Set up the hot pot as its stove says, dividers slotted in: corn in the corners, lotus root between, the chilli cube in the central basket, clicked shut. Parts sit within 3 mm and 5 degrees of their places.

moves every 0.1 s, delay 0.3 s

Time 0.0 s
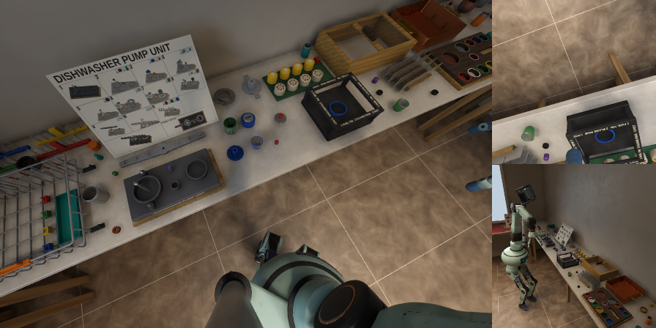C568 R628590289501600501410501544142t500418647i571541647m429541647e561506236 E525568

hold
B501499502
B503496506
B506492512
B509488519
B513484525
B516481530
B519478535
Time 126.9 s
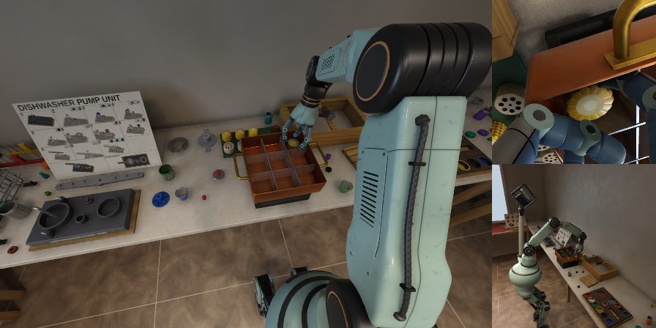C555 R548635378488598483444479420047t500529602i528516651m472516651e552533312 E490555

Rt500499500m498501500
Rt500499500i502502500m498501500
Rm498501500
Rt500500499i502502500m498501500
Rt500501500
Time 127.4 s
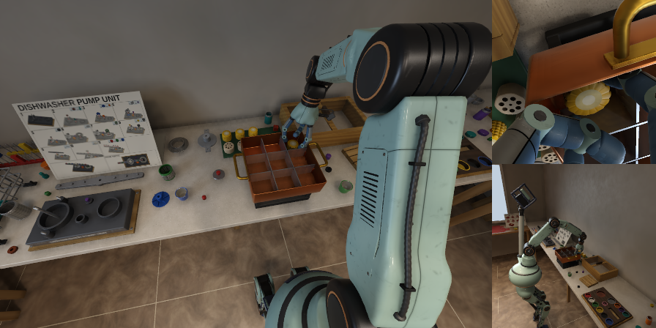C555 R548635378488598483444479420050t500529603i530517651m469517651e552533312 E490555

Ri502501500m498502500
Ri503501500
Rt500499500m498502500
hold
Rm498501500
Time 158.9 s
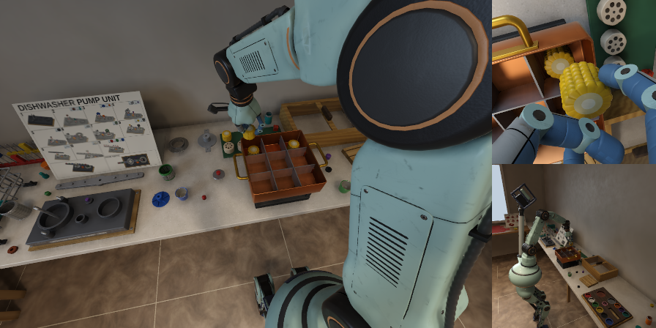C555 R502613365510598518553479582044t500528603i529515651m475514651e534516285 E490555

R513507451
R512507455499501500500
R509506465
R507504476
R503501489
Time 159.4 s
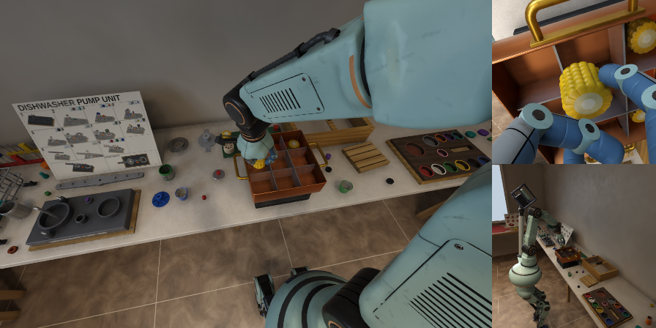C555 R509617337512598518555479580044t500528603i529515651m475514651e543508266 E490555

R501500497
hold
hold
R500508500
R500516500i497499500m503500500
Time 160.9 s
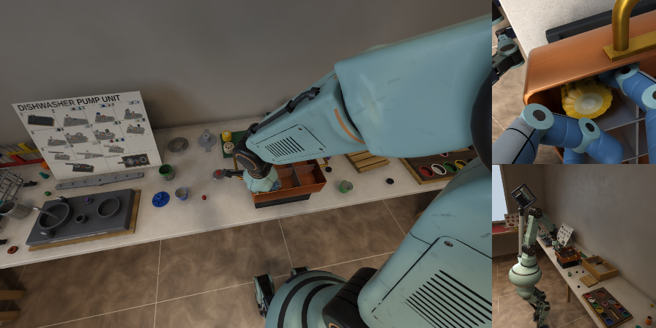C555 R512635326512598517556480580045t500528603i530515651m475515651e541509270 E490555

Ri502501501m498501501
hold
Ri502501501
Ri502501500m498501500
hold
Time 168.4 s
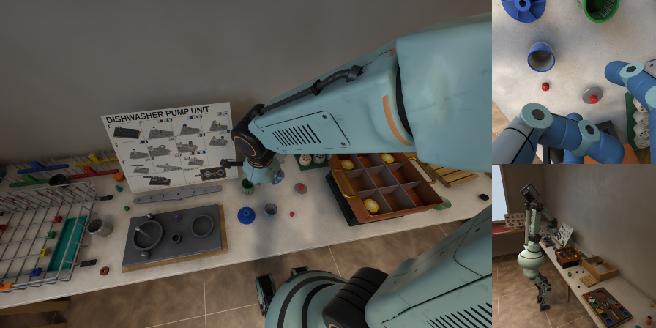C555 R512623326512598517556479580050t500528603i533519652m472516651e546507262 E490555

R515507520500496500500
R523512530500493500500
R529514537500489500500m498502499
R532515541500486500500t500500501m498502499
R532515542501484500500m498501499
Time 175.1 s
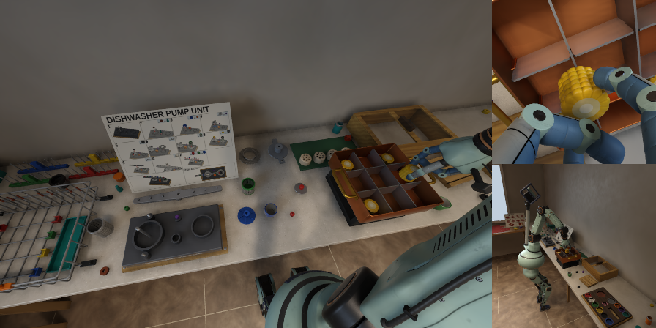C555 R629617325484598514424479561045t500529603i525513651m469517652e575514276 E490555

hold
hold
hold
R500507498i498500500m502499500
R501515496
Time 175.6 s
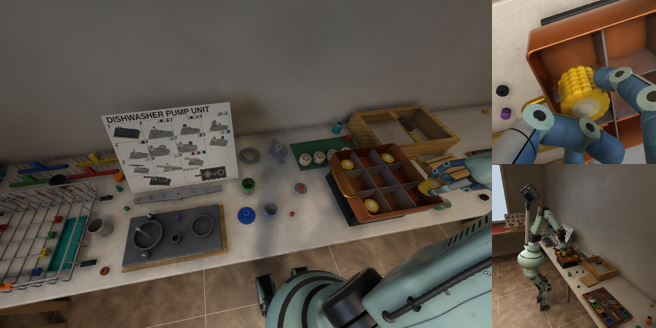C555 R638619316483598512420479557045t500528603i525513651m469517652e581515275 E490555

R501521497
R500524499
R500523500i497499499m503500500
R500521499i498499499m502500500
R500516499
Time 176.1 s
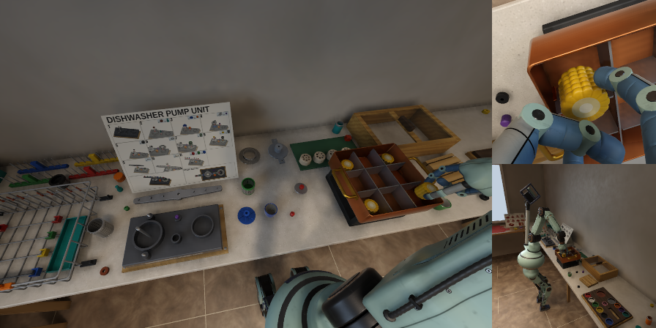C555 R639625315483598512420480557045t500528603i525513651m469517652e583517276 E490555

R499511500
R499505500
R500502500
hold
hold
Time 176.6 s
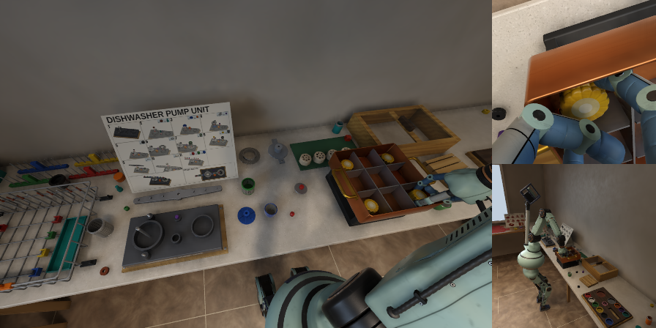C555 R638635315483598512420480557045t500529603i525512650m469517652e587520279 E490555

Ri501501500m498501500
Ri502501500
hold
Ri502501501m498501501
Ri502502500m498502500
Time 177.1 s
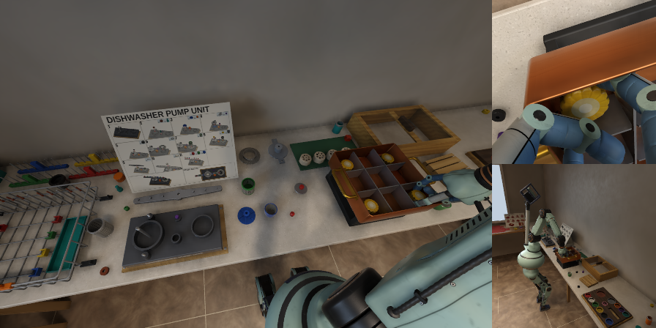C555 R638635315484598512420480557046t500528603i525512650m469517652e587520279 E490555

Rm498502500
Ri501503500m498502500
Ri502502500
Rm498502500
Ri502502500m498502500
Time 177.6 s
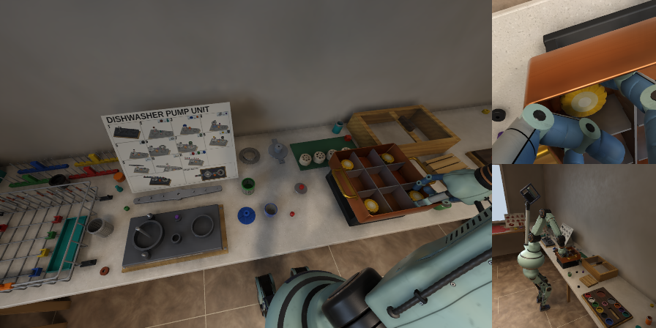C555 R638635315484598512420480557050t500528603i528515651m465519652e587520279 E490555

hold
Rm498501500
Ri502502500m498501500
Ri500501500m499500500
hold
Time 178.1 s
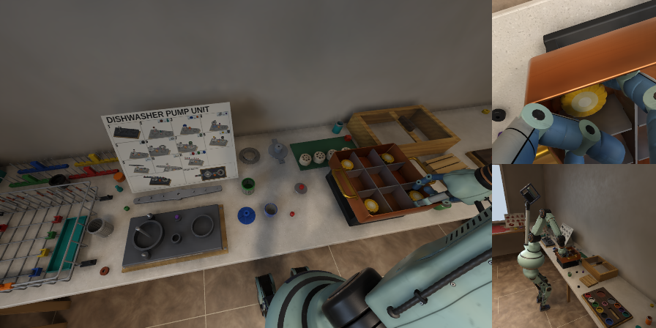C555 R639635315483598512420480557053t500529603i529516651m464521652e587520279 E490555

hold
hold
hold
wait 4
Ri501500500
Ri501500500
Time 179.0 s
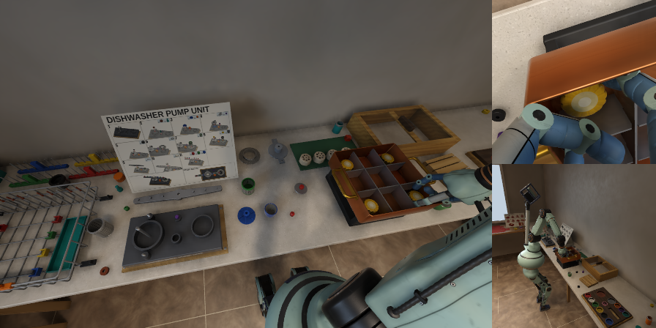C555 R638635315483598512420480557053t500528603i529517650m464521652e587520279 E490555

Ri500499500
Ri500500499
R500495500i500501500
R500486501
R499474502t500500499
R498464505500499500500
R495464515500495500500
R490471531500490501500
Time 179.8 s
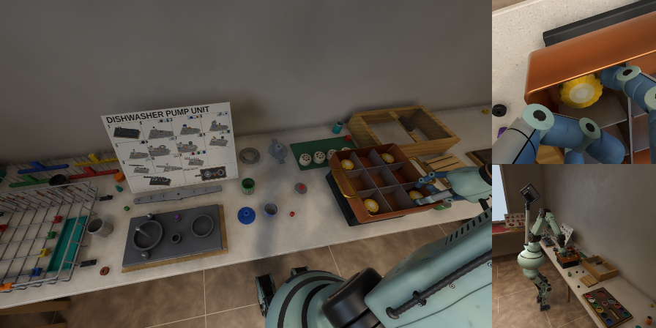C555 R638631315483598512420480557053t500528603i529517650m463521652e586519278 E490555

R487480543500484501500
R484488549500479500500
R483493550500475500500
R483494550501472501500
R484494551501471501500
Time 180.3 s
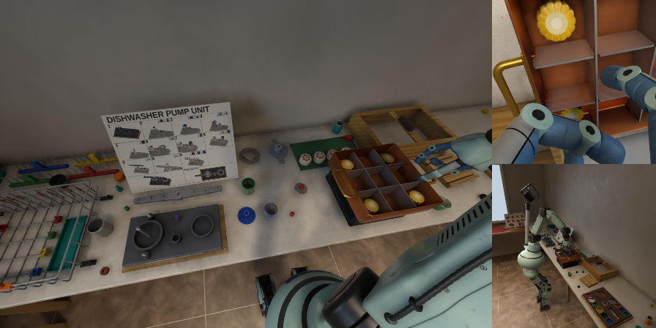C555 R634615330481598508411480541054t500528602i529517650m463521652e580517279 E490555

R484494550501471500500
R483498549501472500500
R483505549500473501500
R485517546500477501500
R487530539501482500500
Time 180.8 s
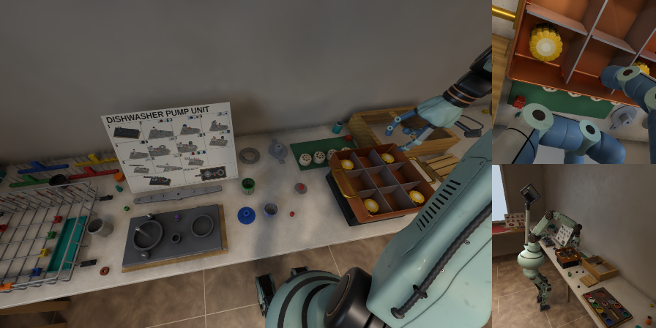C555 R624612357480598498403480490054t500528602i529517650m463521652e582526294 E490555

R489539532501487500500
R491544527501491500500
R493547521501494500500
R495547514501497500500
R498540508501499500500
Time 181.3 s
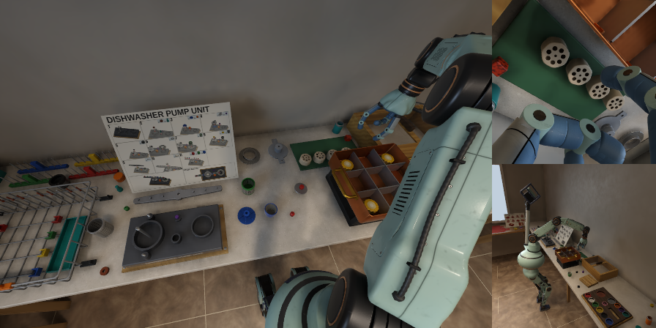C555 R617626379481598490413479456054t500528602i529517650m463521652e585543312 E490555

R499530503
R500518500
R500507499
hold
hold
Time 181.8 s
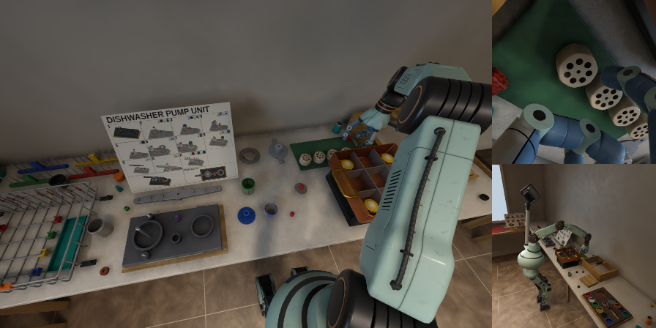C555 R615647385482598489415479452054t500528602i529517650m463521652e586556320 E490555

hold
Ri503501499m498502499
hold
Rm498502499
Ri503501499m497501499
Rm497501499
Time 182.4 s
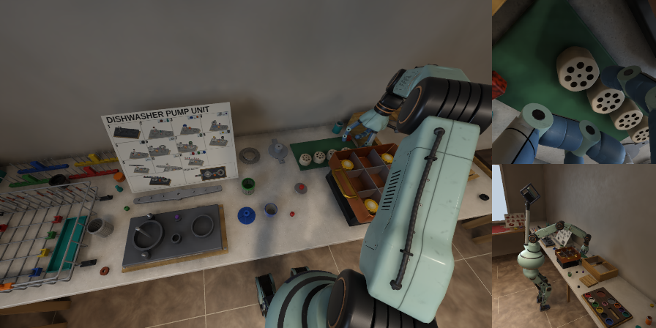C555 R615648385482598490415479452055t500528602i530518650m463522652e586556321 E490555

Ri503501499m498501499
Ri502501499m500500499
hold
Ri500500499m502499499
Rm502499499
Ri499500499m502499499
Ri499500499m502499499
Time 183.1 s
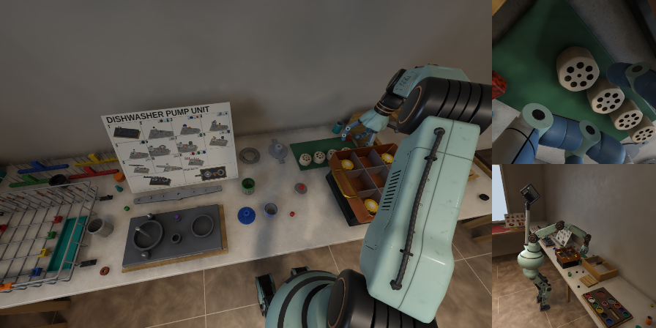C555 R615648385482598490415479452060t500528602i534519648m460523650e586556321 E490555

R500502500m502499499
R500510500m502499499
R500520500m502499499
R501523500m502499499
R501522500m502499499
R500517500m502499499
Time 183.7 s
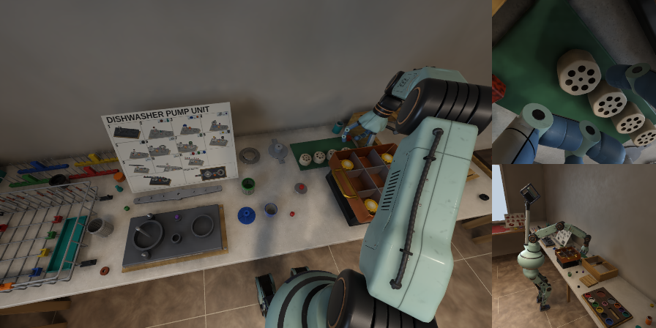C555 R615651385482598490415479452056t500529602i533519647m464521648e587557321 E490555

R499513500m502499499
R500507500
hold
hold
hold
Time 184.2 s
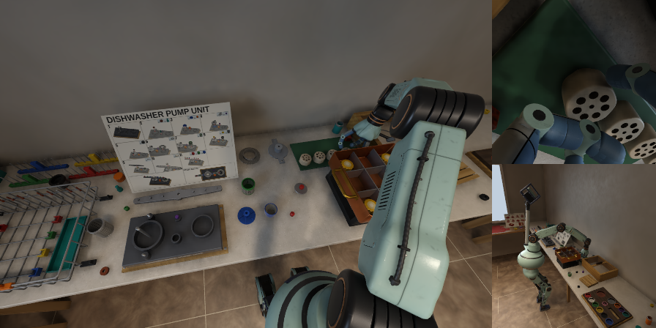C555 R615660385482598490415479452054t500528602i533519647m467519647e588562323 E490555

Ri497498500m503498500
Ri498498501m502499501
Ri498498501m502499501
Ri498499501m502499501
Ri497499501
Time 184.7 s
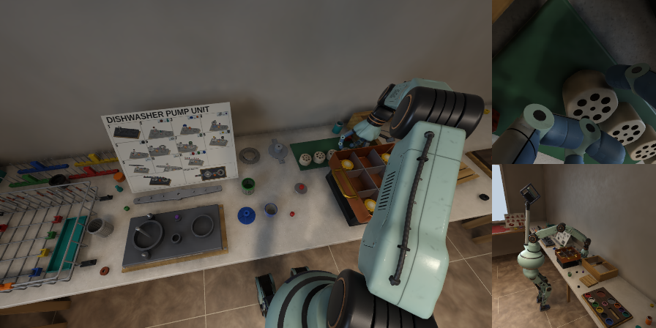C555 R616660385482598490415479452052t500528602i532518647m468518647e588562323 E490555

Rm502499501
Rm503499501
Ri497500501
Rm503499501
hold
hold
